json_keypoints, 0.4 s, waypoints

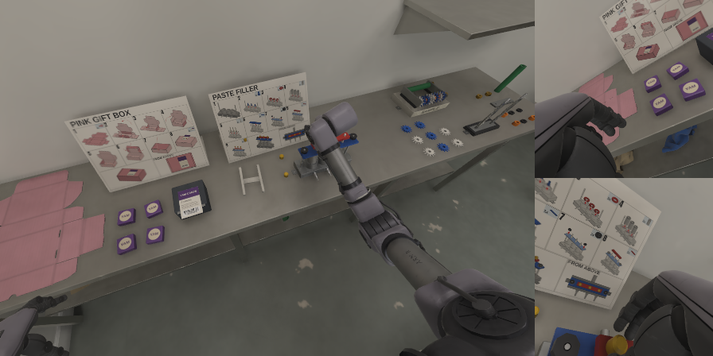R 561 -497 187, 0 -1 -100, 80 -60 0, 23, tips 15 27 124, 22 66 125, 5 65 125, -11 40 61, -27 38 56. L 443 359 216, 0 0 -100, -100 0 0, 96, tips 15 12 123, 26 -105 124, 5 -106 125, -16 -106 122, -40 -102 103. Base. Head -34 58. Camera 217 -38 775, 44 -30 -85, -56 -83 0
{"right": {"points": [560.8, -495.9, 306.6, 543.4, -483.8, 186.5, 578.0, -509.7, 186.7], "thumb": [14.9, 27.4, 124.3], "index": [22.2, 66.0, 125.4], "middle": [5.0, 65.4, 125.3], "ring": [-11.4, 40.2, 61.0], "little": [-27.1, 37.7, 55.9]}, "left": {"points": [442.8, 358.8, 336.0, 384.8, 358.8, 216.0, 500.8, 358.8, 216.0], "thumb": [15.0, 12.0, 123.1], "index": [25.9, -105.4, 124.4], "middle": [5.0, -106.2, 125.3], "ring": [-16.1, -106.3, 121.7], "little": [-39.7, -102.0, 103.2]}, "base": [0.0, 0.0, 0.000], "head": [-0.592, 1.010]}

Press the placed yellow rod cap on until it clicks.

{"right": {"points": [561.2, -496.1, 321.6, 546.4, -485.5, 201.6, 574.8, -506.8, 201.5], "thumb": [15.0, 32.2, 124.3], "index": [22.2, 61.4, 125.4], "middle": [5.0, 60.9, 125.3], "ring": [-11.4, 39.7, 65.5], "little": [-27.3, 37.5, 58.7]}, "left": {"points": [443.0, 358.6, 336.0, 385.0, 358.6, 216.0, 501.0, 358.6, 216.0]}, "base": [-0.1, 0.1, 0.000]}
